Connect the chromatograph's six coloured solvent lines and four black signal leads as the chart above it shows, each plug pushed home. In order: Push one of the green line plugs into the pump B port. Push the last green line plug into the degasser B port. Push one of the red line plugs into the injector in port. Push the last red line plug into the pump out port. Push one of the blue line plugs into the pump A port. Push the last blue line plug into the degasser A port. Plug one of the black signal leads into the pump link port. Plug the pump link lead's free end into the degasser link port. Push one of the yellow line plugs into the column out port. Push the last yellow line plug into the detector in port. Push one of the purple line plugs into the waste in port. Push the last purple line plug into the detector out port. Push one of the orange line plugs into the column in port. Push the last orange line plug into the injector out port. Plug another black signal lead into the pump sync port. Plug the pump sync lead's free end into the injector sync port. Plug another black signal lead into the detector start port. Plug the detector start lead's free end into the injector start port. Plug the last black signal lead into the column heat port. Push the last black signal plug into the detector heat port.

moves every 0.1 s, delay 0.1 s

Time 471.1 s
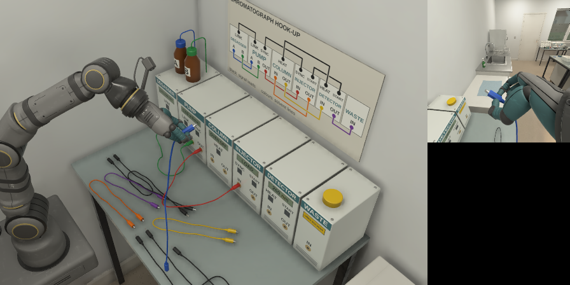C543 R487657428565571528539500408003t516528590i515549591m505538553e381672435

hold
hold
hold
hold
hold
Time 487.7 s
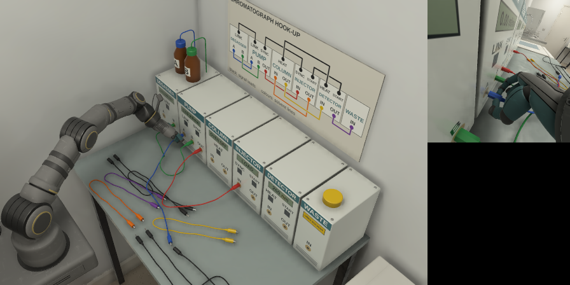C543 R466776554541586531560500420002t515529590i516548591m505538552e402713490

R506499505
R507499505500500500500t504518490i504482488
R508499506
R508499506
hold
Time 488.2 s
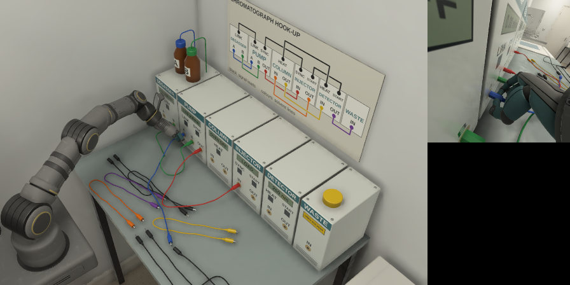C543 R468776556541586531560500420001t514530589i515549591m505538552e402716491

R504499502
R502500500
R501500498
R500499497
R499499496
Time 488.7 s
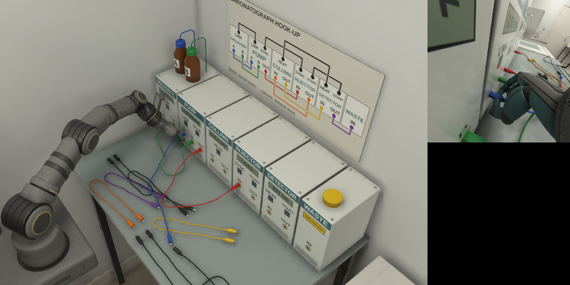C543 R468776555541585531560500420001t515530590i515548591m505538552e402715491

hold
hold
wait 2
R500499499499500501500t502516491i503485490
R500499499499500503500t501507497i501493497
R500499499498500504500t500499500i499500500
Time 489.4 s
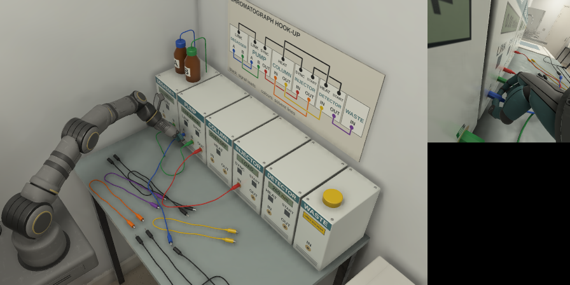C543 R467776555541586531560500420001t516529590i516548591m505538552e402715490

R500499498498500504500i500501500
R499499498497500504500t500498500i500502500
R498497498t500498499i500502499
R496494496498500503500t500496500i500505499
R494491495498500502500t499494500i499506499m500499505
